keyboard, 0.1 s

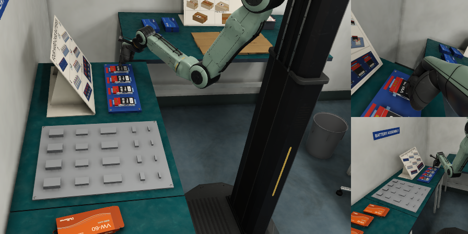R -185 874 1595, -33 94 -7, -20 0 98, 0, tips 28 53 96, 23 58 149, 8 52 90, -14 49 80. Base. Camera 911, 6 59 81, 100 -9 0

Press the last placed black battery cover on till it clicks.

> f2 index 0 -2 0
